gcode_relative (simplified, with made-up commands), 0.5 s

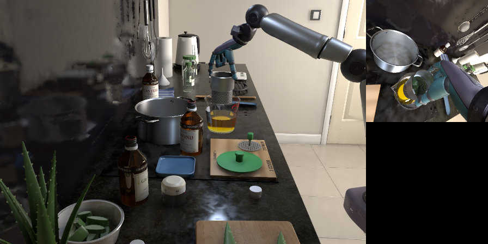R 487 -408 216, 0 0 -100, 68 -74 0, 60, tips 15 -5 125, 15 94 126, 6 45 63, -10 43 56, -22 42 51. Base. Camera 900 782 520, -20 -91 -37, -98 22 0

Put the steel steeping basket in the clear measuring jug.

G91 G1 X0.5 Y0.5 Z-51.4 A0.0 B0.0 C0.0 S44.5
